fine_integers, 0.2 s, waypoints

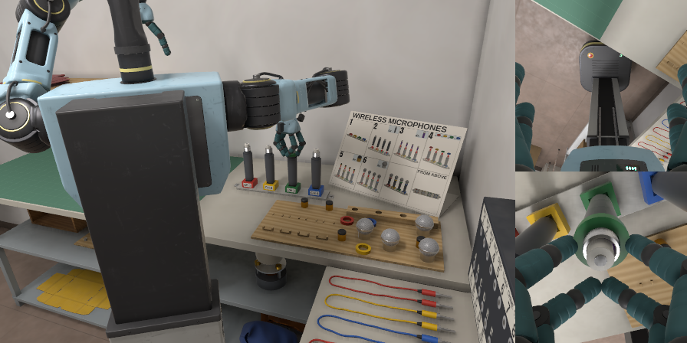R 531 -399 949, -1 1 -100, -77 -64 1, 34, tips 18 -25 131, 19 26 131, -19 8 126, -19 -7 126. L 482 38 1338, 0 0 -100, 0 -100 0, 112, tips 19 66 131, 19 -66 131, -19 -66 131, -19 66 131. Base. Camera -713 -133 1441, 91 -11 -40, -14 -99 -6
53124,-39875,94882,-28474,13253,249,3435,1824,-2481,13055,1857,2573,13079,-1857,771,12609,-1857,-745,12608,48219,3790,133835,-31397,-4,32,11170,1857,6610,13104,1857,-6608,13104,-1857,-6608,13104,-1857,6613,13102,0,0,0

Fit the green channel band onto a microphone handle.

53122,-39893,94339,-28474,13249,250,1963,1824,-2181,12955,1857,2073,12979,-1857,699,12556,-1857,-672,12554,48231,3844,133868,-31409,-15,16,11170,1857,6610,13104,1857,-6608,13104,-1857,-6608,13104,-1857,6613,13102,52,-18,2
